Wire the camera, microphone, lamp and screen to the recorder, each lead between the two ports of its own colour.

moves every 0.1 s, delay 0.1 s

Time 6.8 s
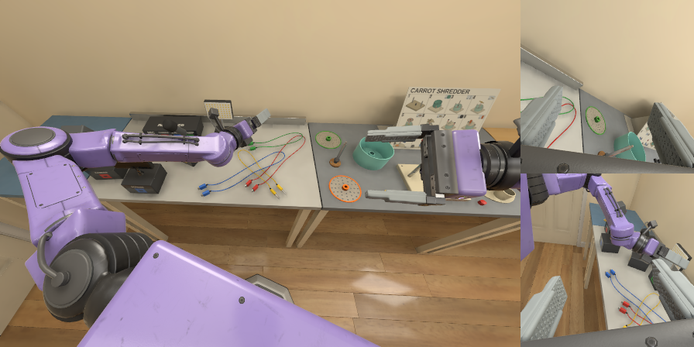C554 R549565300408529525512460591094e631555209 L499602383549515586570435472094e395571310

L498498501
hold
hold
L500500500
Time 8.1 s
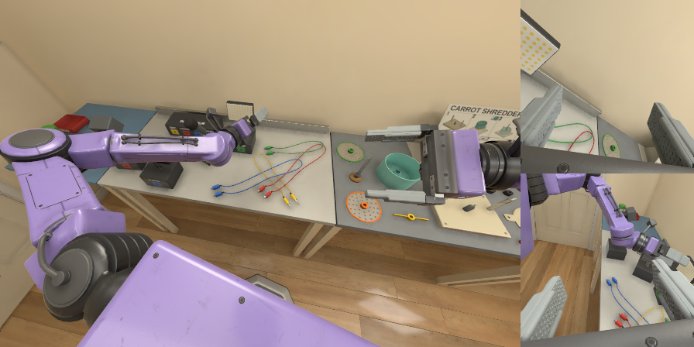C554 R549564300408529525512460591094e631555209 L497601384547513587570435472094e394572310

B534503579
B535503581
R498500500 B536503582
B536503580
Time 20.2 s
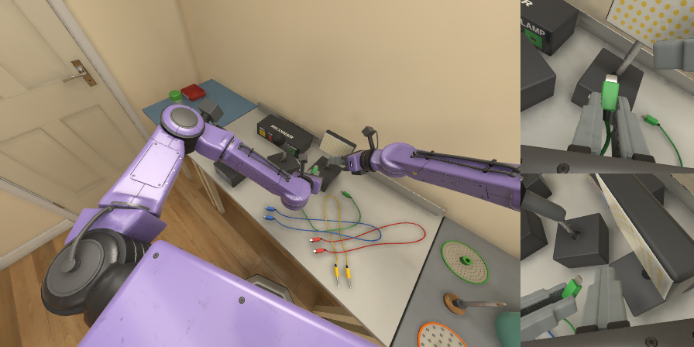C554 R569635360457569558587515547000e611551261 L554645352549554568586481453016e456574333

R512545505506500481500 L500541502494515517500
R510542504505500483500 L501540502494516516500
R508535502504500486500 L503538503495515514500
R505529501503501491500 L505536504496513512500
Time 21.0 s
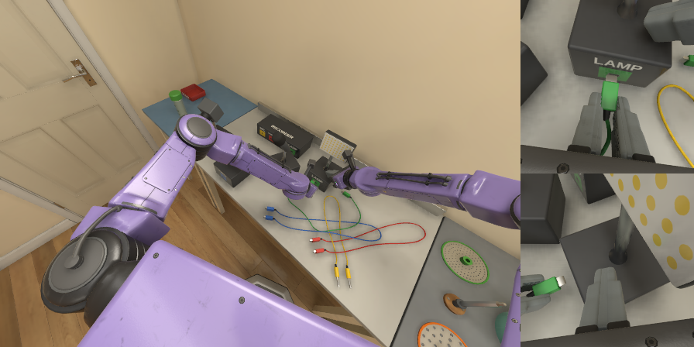C554 R575659363478572566587484547000e604559271 L556669354545576547572500430016e462580332

R500504500
hold
hold
hold
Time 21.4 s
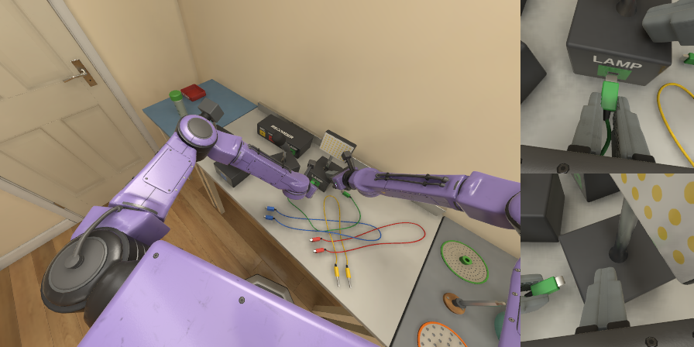C554 R575660363479572566587483547000e604560272 L556669354545576547571500430016e462580332

hold
hold
L500501502
hold
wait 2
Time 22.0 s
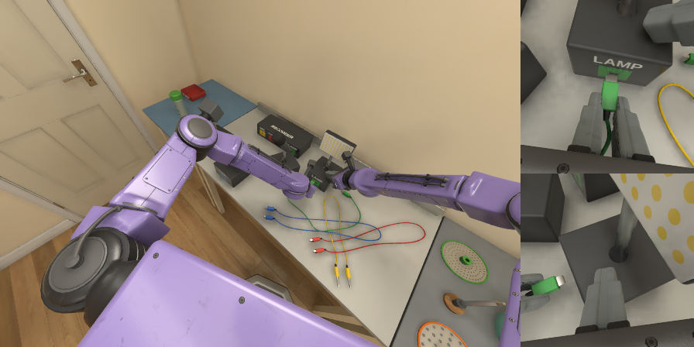C554 R575660363478572566587483547000e604560272 L556669354545576547571500430016e462580332

L503506502500501500500
L505511502499502500500
L506516502
L505516501
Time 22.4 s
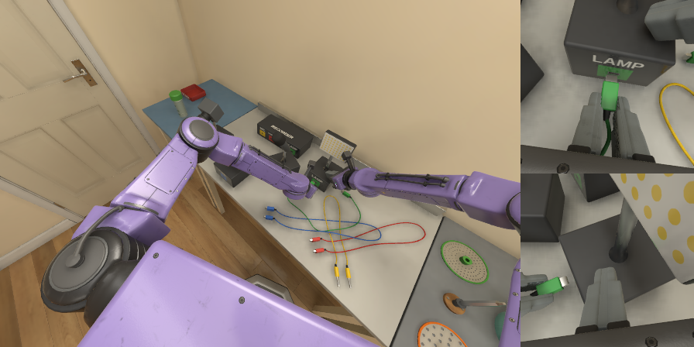C554 R575660363478572566587483547000e604560271 L557672355546576546571500429016e463581332

L504512502
L505506503
L505502505
L505500504
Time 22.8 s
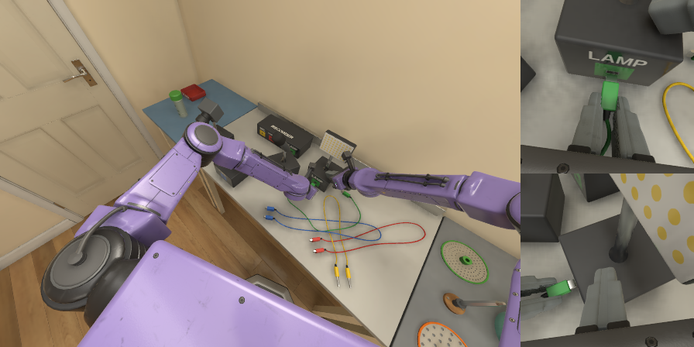C554 R575660363478572566587483547000e604560272 L559675355546576545570500429016e465585331

R499506500 L505500506
R499507500 L507501508
R499509499 L509501510
R498510499 L511501512
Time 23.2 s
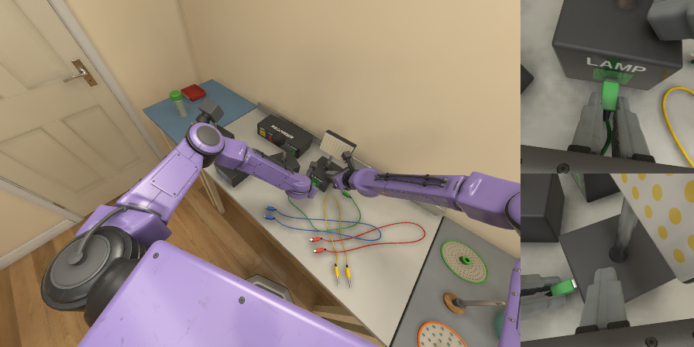C554 R575660364479572567587482546000e604560272 L560675357546577545570500429016e466585331

R498511499 L513501514
L514501515
hold
L511501512
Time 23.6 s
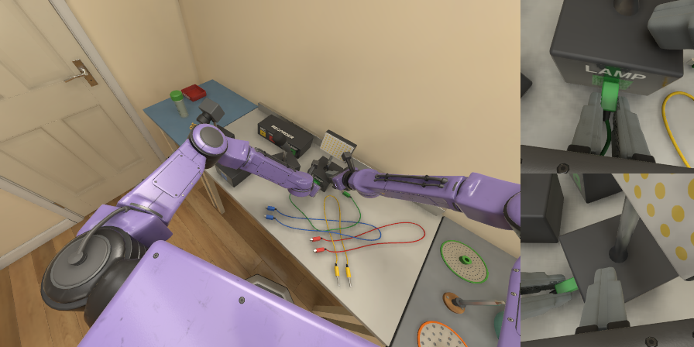C554 R576660364480571567587481546000e605561273 L562675358545578544571500429016e469585331

hold
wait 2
R498507499 L505501506
R498504499 L501501502502501498513
R498501499 L500501501
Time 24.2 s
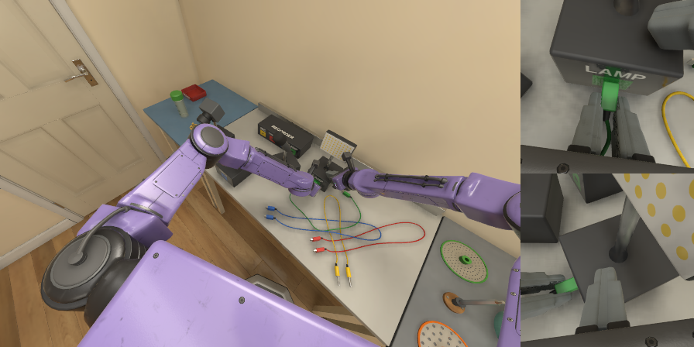C554 R576660364480571567587481546000e605560273 L562675358545578544571500429016e469585331

R499498499
R499497499 L498499498501500500500
hold
hold
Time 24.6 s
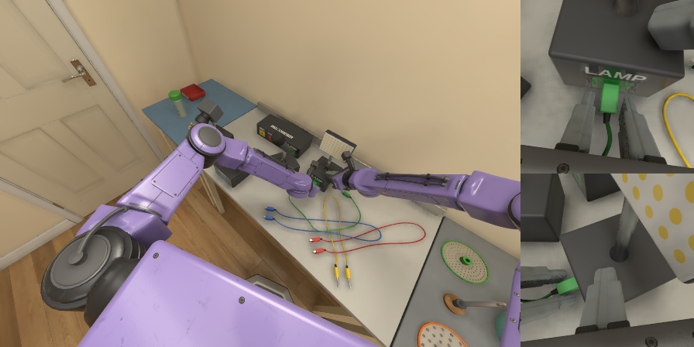C554 R575659362479572566587483547000e603559271 L561675357546576545570500429029e467585330

hold
hold
R500490500500501500500 L495489496
R502481497499503501530 L490478493500499500500
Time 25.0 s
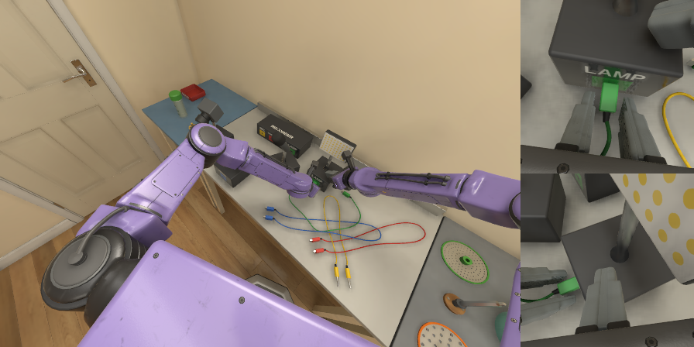C554 R574659362478572566587483547000e603558271 L561675357546576546570500429029e467585330

R510475486498508502500 L484468495503493499500
R519477473497513502500 L479467500506487498511
R528480462497517503500e500460479 L474470510509482497500
R533480457497518503500 L470474518511480496500
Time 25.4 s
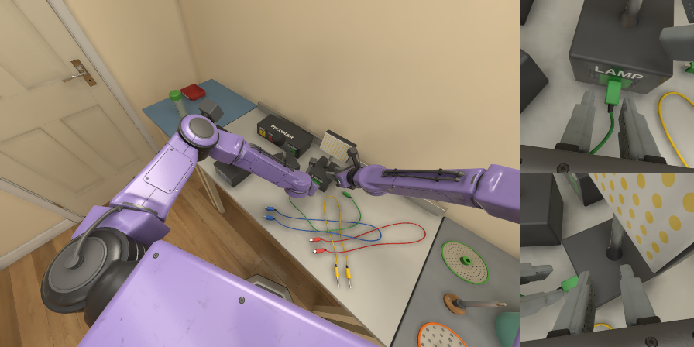C554 R578651357484573566591486538030e603546266 L555665356543574552576502435040e462577332

R535480455498519504500 L467477524511479496500
R535479455498520503500 L466478525512479495500
R535478455498520503500 L465478525512479494500e496486500
R536477456498520503500 L465478524513480494500e496487500
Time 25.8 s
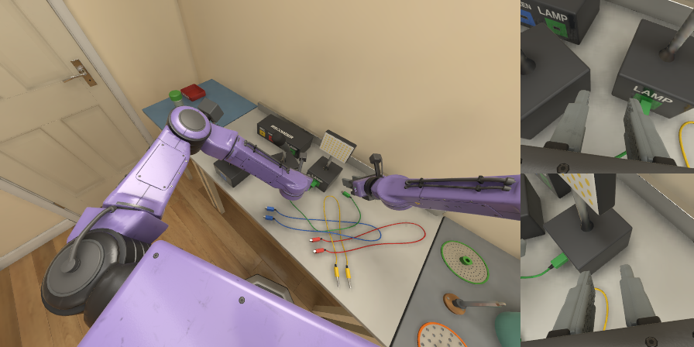C554 R588645344493574567597490521030e604537259 L545658362533565568588504453040e459574332

R537476458499520504500 L464478524513480493500e496489500
R538476460500520504500 L465481524513481494500e496492500
R537478463500519503500 L471488526512484494500e499498500
R532481468500516502500 L481495527509488495500e502504500
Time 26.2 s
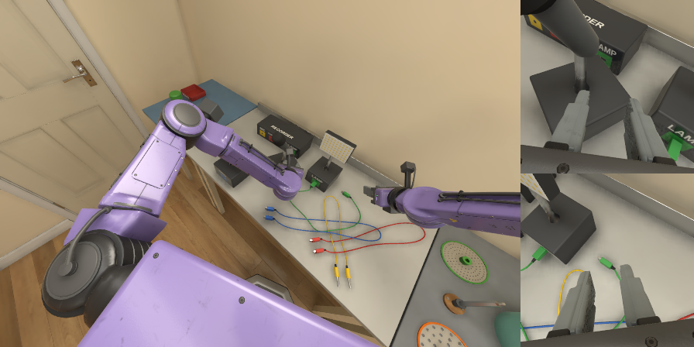C554 R602636328507575566600495495030e604525243 L532650372518550585598502478040e457570332

R522487479500511501500 L490500520506492497500e503505500
R511494489 Le503504500
L499501503501499500500
hold
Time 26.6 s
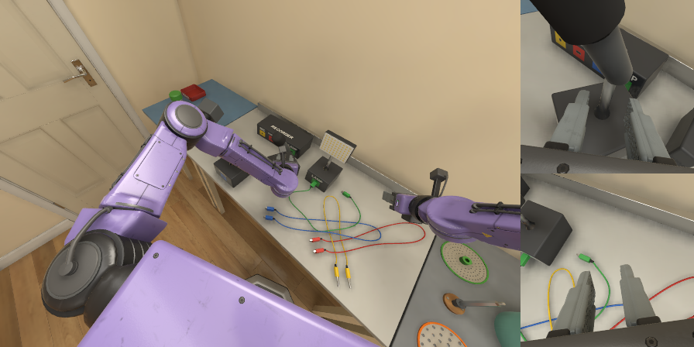C554 R609632322514575565598497483030e604522238 L528650378512544589599499487040e458572332

hold
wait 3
L500499499
hold
hold
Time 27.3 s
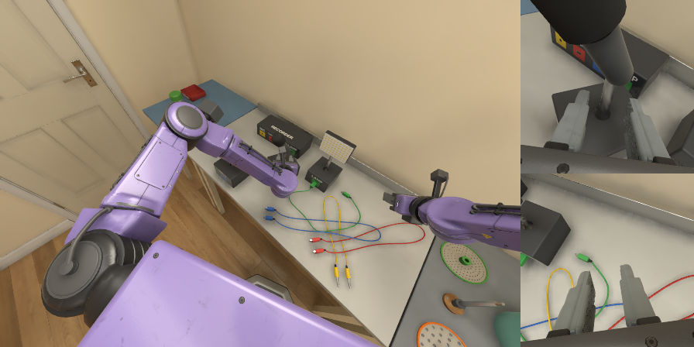C554 R609633321514575565598497482030e604522239 L528650378512544589599500487040e458572332

hold
L501505509
L503510518
L504513526
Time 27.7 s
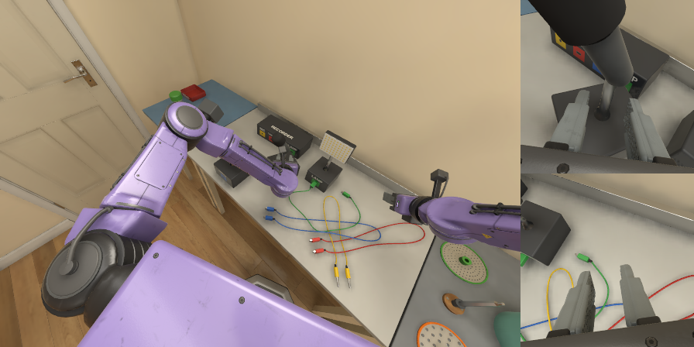C554 R609633321514575565598497482030e604522239 L529651379512544589599500487040e458572333

L504513526
L502509519
hold
hold
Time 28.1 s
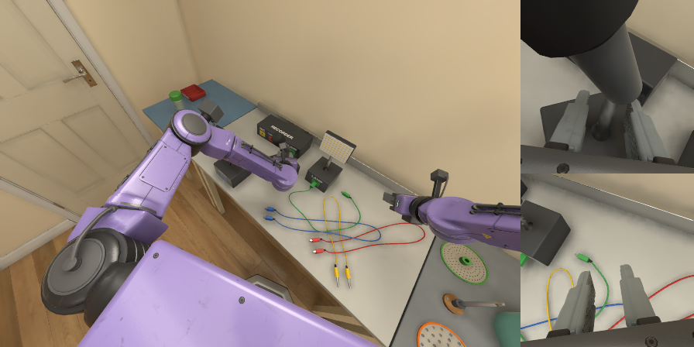C554 R609633321514575565598497482030e604522238 L530655387512544589599500487040e459577332

L500499500500500500460
hold
hold
hold
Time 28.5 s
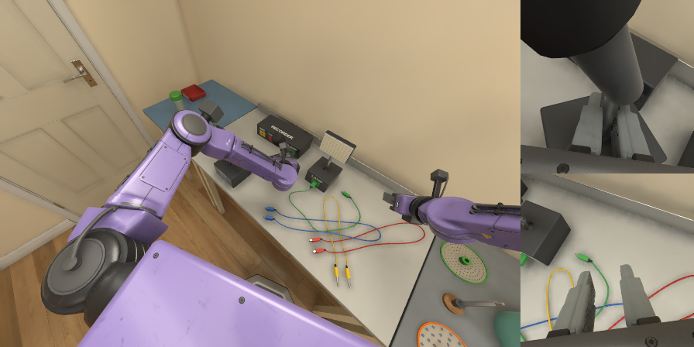C554 R609633321514575565598496482030e604522239 L530655387512544589599500487014e459577333

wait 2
R500500501 L501495503
L501489503
L501480503
L501472501501499500500
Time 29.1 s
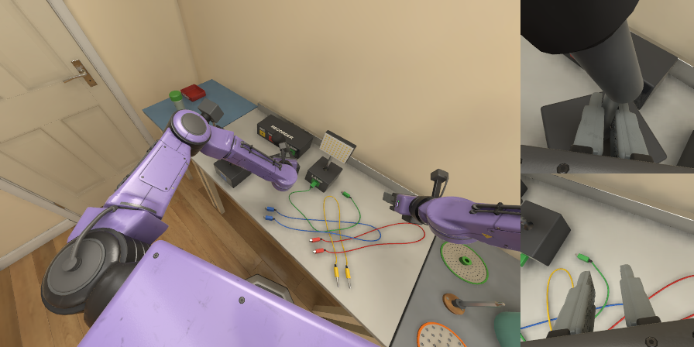C554 R609633321514575565598497482030e603522238 L529655386512545588599500487014e458577332

L499471493502495499500
L497475482503490499500
L496484476502487499500
L496489475502486500500
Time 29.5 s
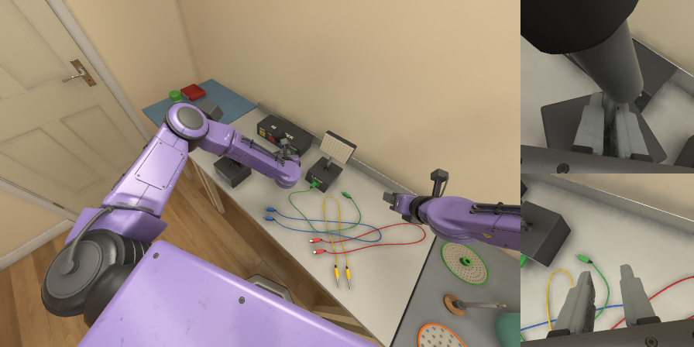C554 R609633321514575564598496482030e604522238 L529649384505545589600500494014e458573331

L496493477501486499500
L496496478501486500500
L497502484502490499500
L499508490
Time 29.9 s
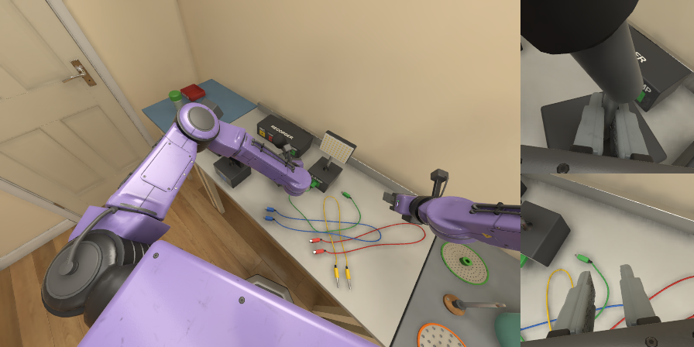C554 R609633321514575564598497482030e603522238 L527649376489545589599500512014e467572329

L500511495
L500508497
L499504497
L499501497
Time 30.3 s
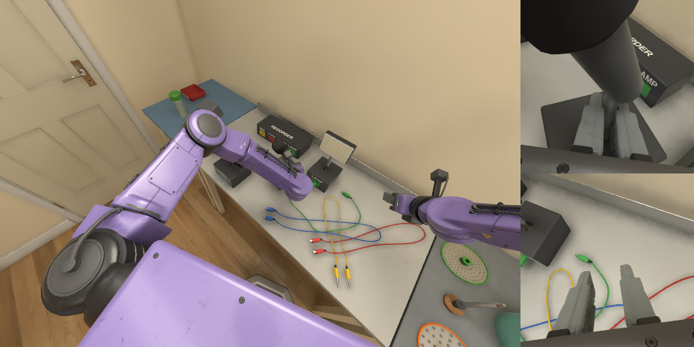C554 R609633321514575564598497482030e603522238 L527653376489544589599499513014e468575329

L500500496
L500500496
hold
hold
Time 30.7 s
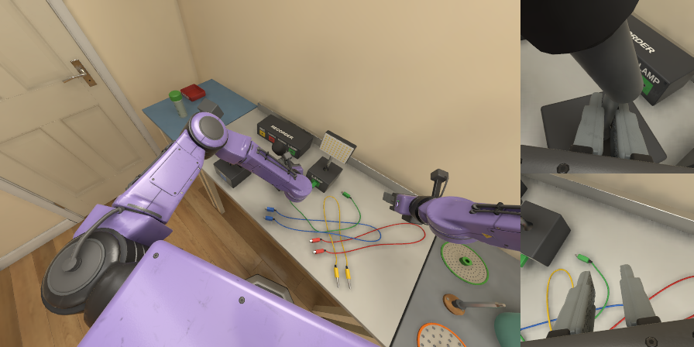C554 R609633321514575564598497482030e603522238 L527655376488544589599500513014e469576329

hold
L499500499500500500526
hold
L499499499
hold
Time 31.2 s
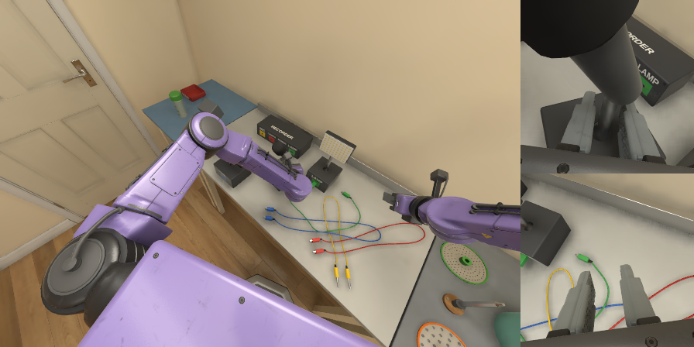C554 R609633321514575565598497482030e604522239 L527655377488544589599500513040e469577330

hold
hold
hold
hold
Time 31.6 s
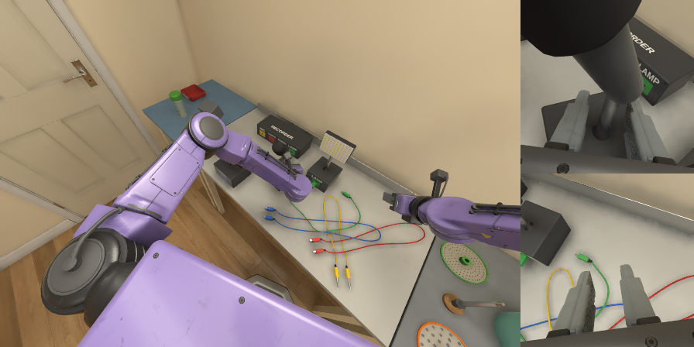C554 R609633321514575565598497482030e604522238 L527655376488544589599500513040e469577330

L500500499
hold
hold
R499502502498494496500 L500499497
R498504504496487491500 L500497494
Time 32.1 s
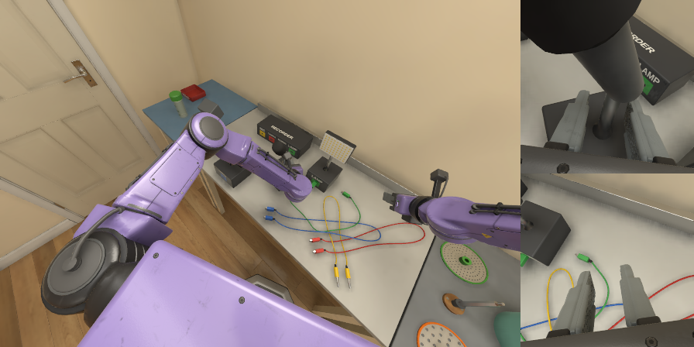C554 R609633321514575565598496483030e603522239 L527655376488544589599500513040e469577330

R497506506494482488500 L501495491
R497507507493481486500 L501494490
R497507507493481487500 L502494488
R497507507493481487500 L502494487
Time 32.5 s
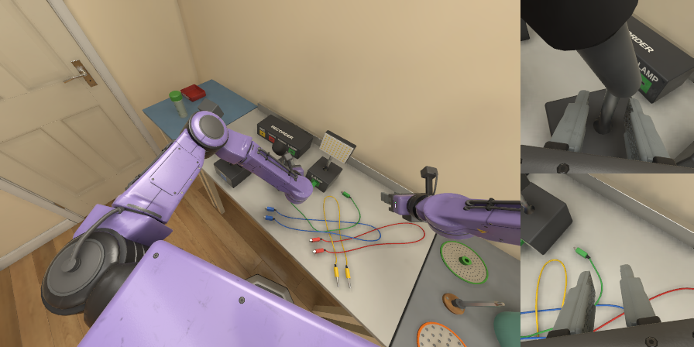C554 R609635323512577563599484500030e601522243 L527654374489544589599500513040e469575330

R497506507494480487500 L502493485499501499500
R497507507494480487500 L503492484498502498490
R497506507494480487500 L503492484497503497500
R496507507494480488500 L503493484496504497500
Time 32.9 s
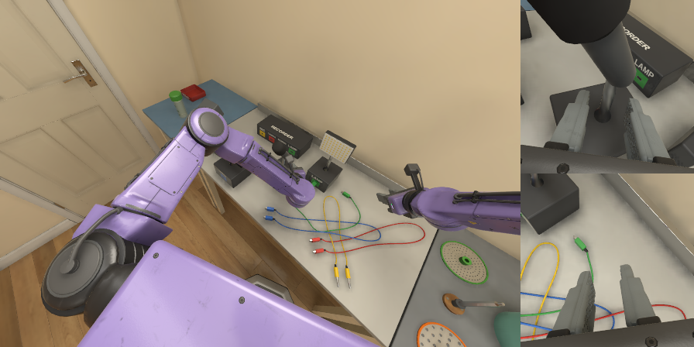C554 R608637326511580559592470524030e597522248 L528652369490545589599499512030e470573330

R496507507494480488500 L503493484495504496500
R496507507494480488500 L503492485495505496500
R497506507495480488500 L502490486494505496500
R497506507495480488500 L501487488495505496500
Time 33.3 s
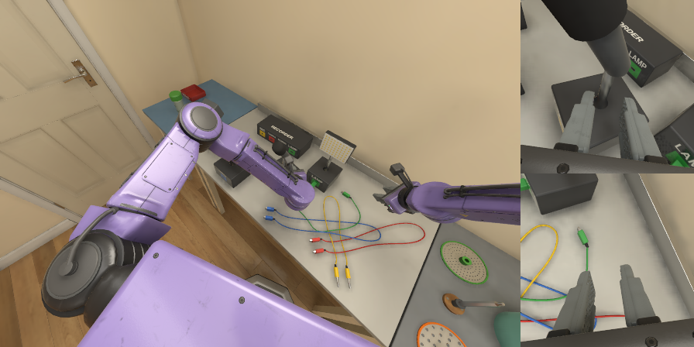C554 R606640328509583555577459549030e594524253 L529649363497550586600495506030e465570331

R497506507495479489500 L501486489495505496500
R496507507495479489500 L501486490495505496500
R497507507495479489500 L501485491494505496500
R497507507495479489500 L500485491494504496500
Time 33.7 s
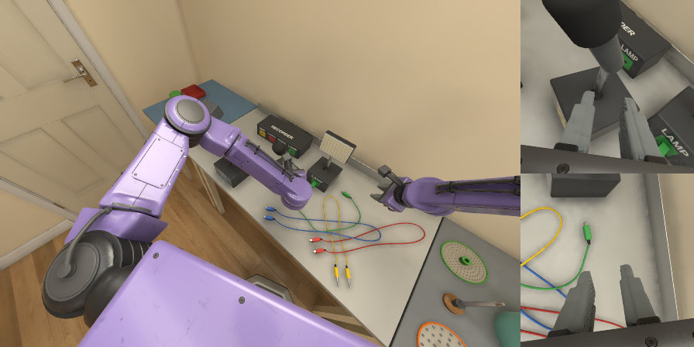C554 R605642330507585553559454566030e594525255 L530645360504555583600491501030e460567332

R497507507495479489500 L500485491495504496500
R496506507495479490500 L499485492495505496500
R497506507495479490500 L500484492495505496500
R497507507495479490500 L500484492495505497500
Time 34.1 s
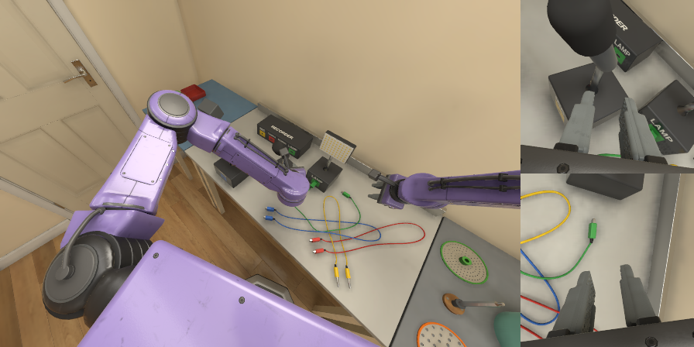C554 R604644333505587549534452581030e593528258 L530640357511560579599486497030e453565332

R497507507496478490500e507510503 L500484492495505497500
R497507506496478491500e509511502 L500484492495505496500e480493498
R497506507496478491500e511511501 L499484492494504496500
R497506507496478491500 L500484491494504496500
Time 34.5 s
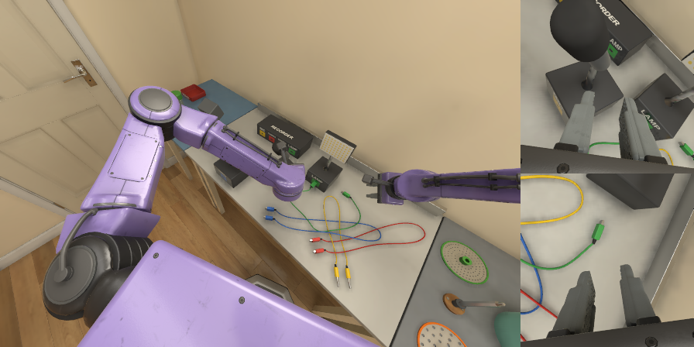C554 R603646335503589545503455589030e596531260 L530633353519564574598481491030e445562331

R497507507496478491500 L500484492494505496500
R497507507496478491500 L500484492495505496500
R497507507496478492500 L499484492495505496500
R497506507496478492500 L499484492495505496500
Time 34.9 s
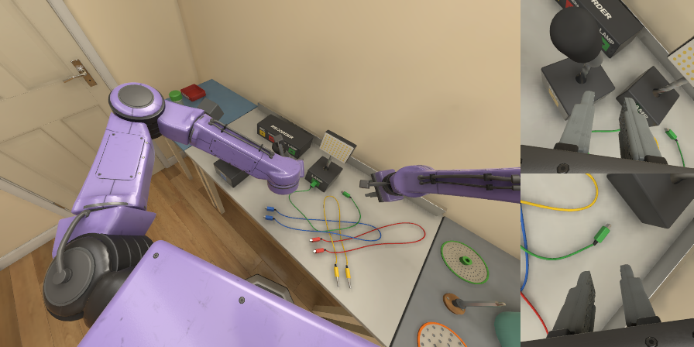C554 R602649338502591541475460588030e599535261 L530628351526568568596476487030e438560331

R497507506496477492500 L499484492495505496500
R497506507497477492500 L500484492495505496500
R497507507497477493500 L500484492495505496500
R496506507497478493500 L500484492494504496500
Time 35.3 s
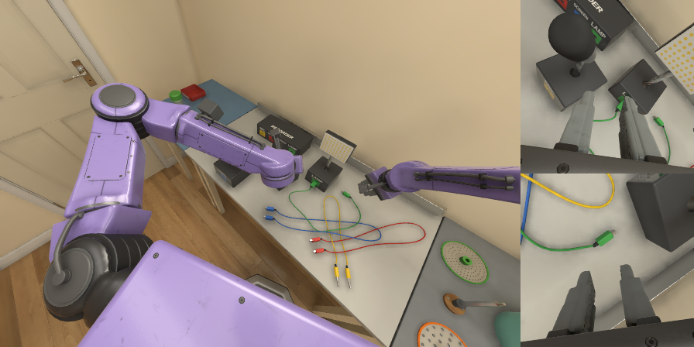C554 R601651340500593538452467581030e602539262 L529623348532570563594471484030e433560330

R497506507497477493500 L499484492494504497500
R497506507497477493500 L499483492494505497500
R497507507497477494500 L499484492494505497500
R497507507498477494500 L500483492495505496500
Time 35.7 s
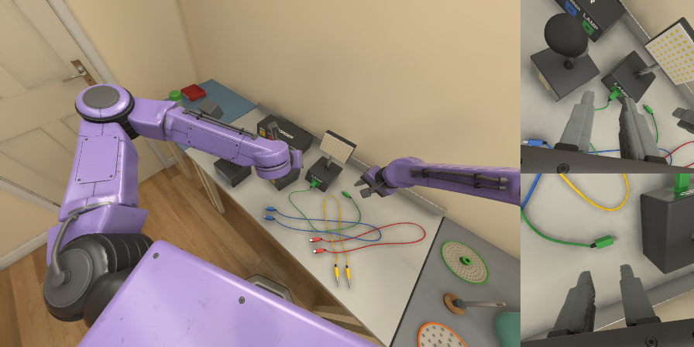C554 R600653343498594533427476564030e606546263 L529617345539573556592466481030e426560328

R497507507498477494500e510519501 L499484492495504496500
R497507507498477494500 L499484491495505496500
R496506507498477494500 L499484491494505496500
R497506507498477495500 L498483491494505496500
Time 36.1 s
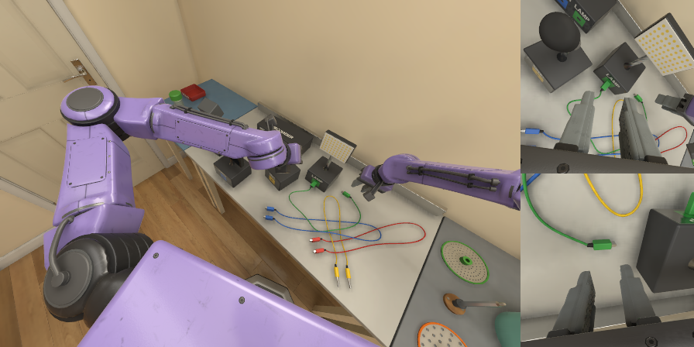C554 R599655345496595530412482545030e609550263 L529612343545574550589461478030e422560326

R496506507498476495500 L498483492494504496500
R497507507498476495500 L498484492494504496500
R497507507498476495500 L498484491494505497500
R497507507498477496500 L498484491494505497500
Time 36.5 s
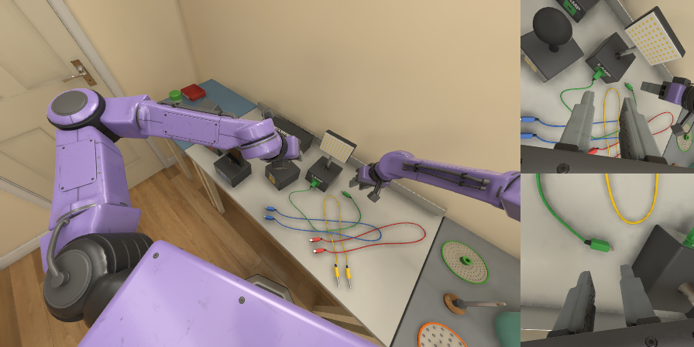C554 R598657347494596526402489519030e610556265 L528606340551575542586455477030e417560324

R497507506498477496500 L498483491495505497500
R497507506499477496500 L498484491494505496500
R497507506499476496500 L497484491494505496500
R497508506499476496500 L497484491494505496500
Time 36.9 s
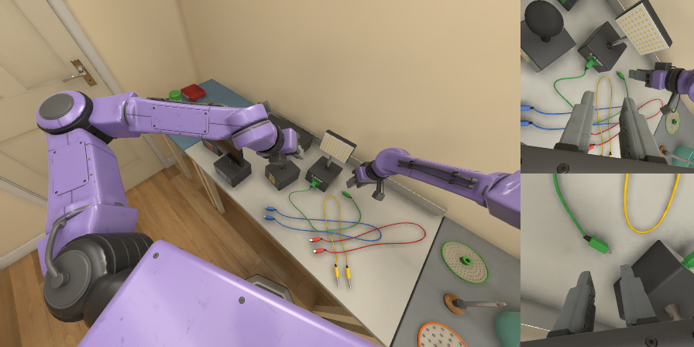C554 R597660349492597522401494492030e610562266 L528600337556576534583450475030e413560322

R496508505499476497500e499520506 L497484491494505496500
R497509505499476497500e499521505 L497484491494504497500
R498509503499476497500 L497484491494504497500
R499510502499476497500 L497483491495505497500
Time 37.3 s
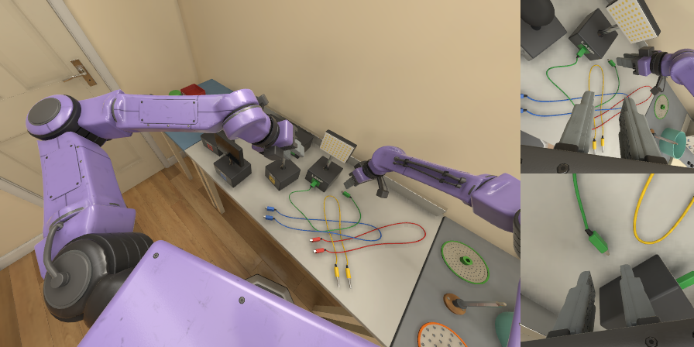C554 R596662351490598518407498464030e610568268 L527595334561575525579445474030e410561320

R499510501499476498500 L497484491495505496500
R498511500499477498500 L496484491495505496500
R498514500500480499500 L496485492495504497500
R498516500500483499500 L497486493496503498500
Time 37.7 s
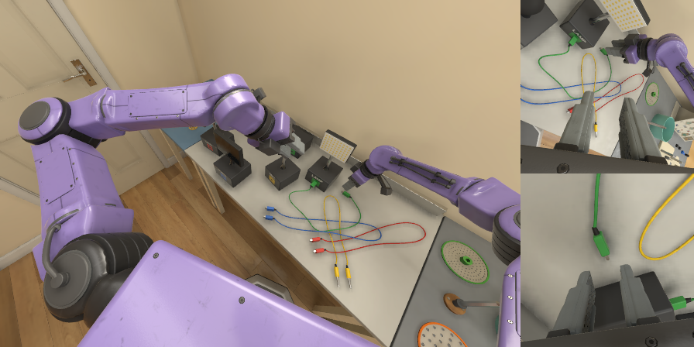C554 R595666352488598514421499439030e608573270 L525589330565574517575440473030e407562319

R499513500 L498491495
R499507501500495499500
hold
R500500500
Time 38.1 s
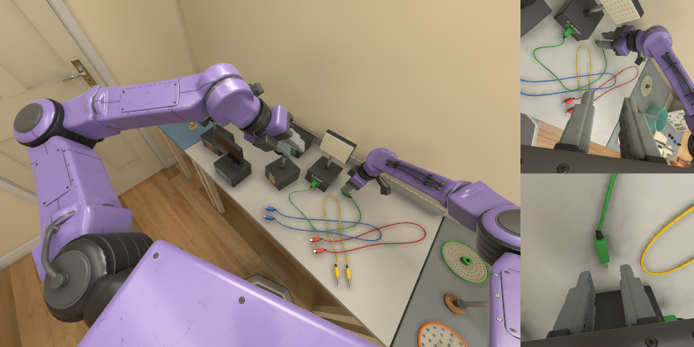C554 R595670352487598512431500428030e607577271 L525586329567573513574438474030e405562318

hold
L500499500
hold
R500507501
R499520502
